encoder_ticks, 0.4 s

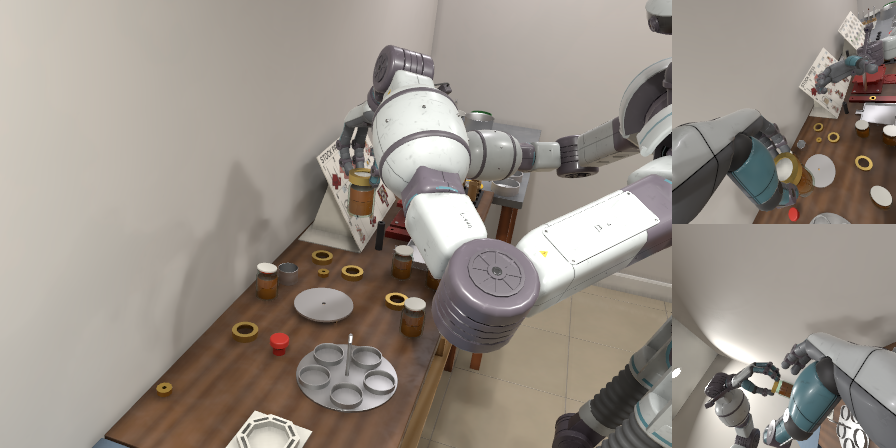R joints 43 54 -37 108 163 -40 2, 593 -118 380, -39 88 28, 91 41 -1, 96, tips 22 0 153, 33 116 155, 9 116 154. L joints 83 53 -49 121 75 -82 22, 623 151 407, -1 0 -100, -78 62 1, 49, tips 21 -22 153, 34 -91 154, 8 -92 154. Torso joints 525. Base. Camera 307 1305 862, 27 -86 -43, -94 -33 7
2533,2667,1623,3274,3899,1588,2075,96,22,0,153,33,116,155,9,116,154,2995,2649,1489,3421,2900,1116,2297,49,21,-22,153,34,-91,154,8,-92,154,525,0,0,2048

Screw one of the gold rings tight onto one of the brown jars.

2390,2450,1740,3300,3913,1622,2124,96,22,-1,153,33,116,155,9,117,154,3097,2546,1456,3475,2845,982,2551,34,23,-49,148,33,-78,152,9,-79,150,525,0,0,2048
